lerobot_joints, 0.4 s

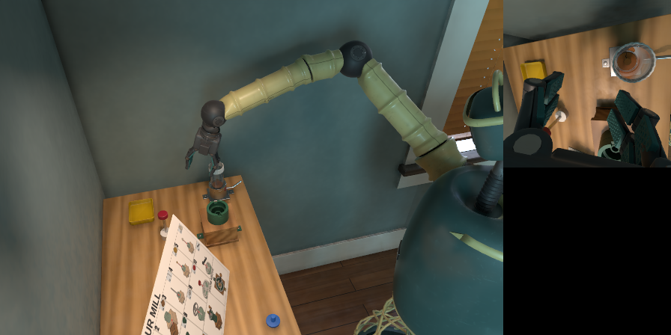R joints 128 19 47 82 123 58 122, 902 -60 192, 26 8 -96, -93 -24 -27, 74. Torso joints 546. Base. Camera 294 883 1099, 31 -71 -64, -92 -40 0
{"j1.pos": 127.7, "j2.pos": 19.4, "j3.pos": 47.1, "j4.pos": 82.3, "j5.pos": 122.7, "j6.pos": 57.9, "j7.pos": 121.5, "grip.pos": 66, "t1.pos": 546.5, "forward.pos": 0.0, "left.pos": 0.0, "turn_left.pos": 0.0}

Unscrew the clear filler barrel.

{"j1.pos": 127.6, "j2.pos": 19.0, "j3.pos": 42.1, "j4.pos": 76.6, "j5.pos": 133.9, "j6.pos": 70.8, "j7.pos": 140.8, "grip.pos": 70, "t1.pos": 546.5, "forward.pos": 0.0, "left.pos": 0.0, "turn_left.pos": 0.0}
